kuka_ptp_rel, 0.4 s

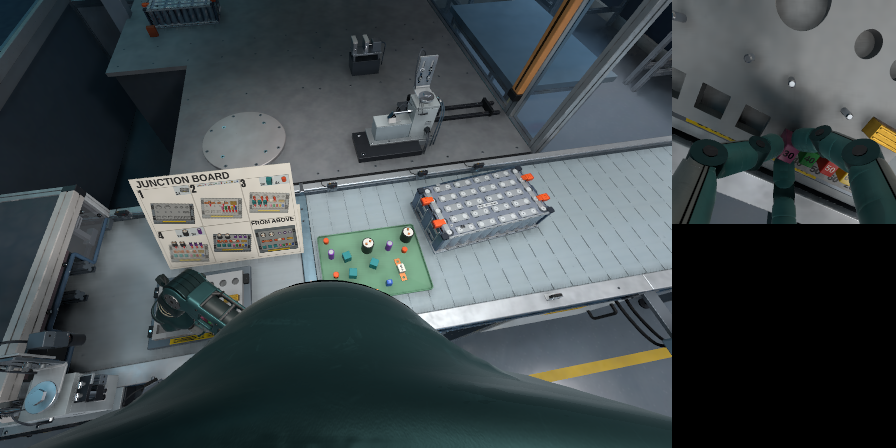R joints -54 8 94 26 -72 138, 276 350 58, -1 0 -100, 8 -100 0, 11, tips 0 -9 150, 14 8 153, -14 8 152. Torso joints 816. Base. Camera 96 -5 843, 50 -4 -87, -8 -100 0

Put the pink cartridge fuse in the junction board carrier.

PTP_REL {A1 -0.05, A2 -0.08, A3 -1.69, A4 0.24, A5 1.60, A6 -0.79}
GRIP(0.3)
SET_middle({middle_x -0.2, middle_y 1.0, middle_z 0.2})
